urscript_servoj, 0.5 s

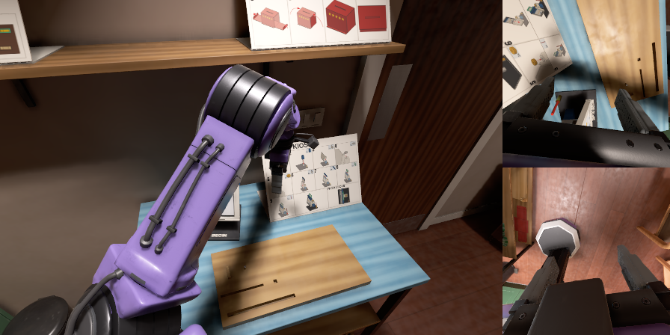R joints 63 94 147 122 -8 -151 96, 344 -395 392, 0 0 -100, 0 -100 0, 94. L joints 137 3 -30 81 43 -71 108, 547 436 274, 2 -3 -100, -83 -56 0, 94. Torso joints 816. Base. Head 49 37. Camera 107 66 746, 52 60 -60, 75 -66 0
servoj([1.1055, 1.6486, 2.5625, 2.1366, -0.1451, -2.6352, 1.6705]) # right
rq_move(0) # right
servoj([2.3853, 0.0539, -0.5189, 1.4111, 0.7419, -1.2426, 1.8819]) # left
rq_move(0) # left
set_torso([0.816])
set_base([0.000, 0.000, 0.0000])
set_head([0.8554, 0.6456])

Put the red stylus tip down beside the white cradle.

halt
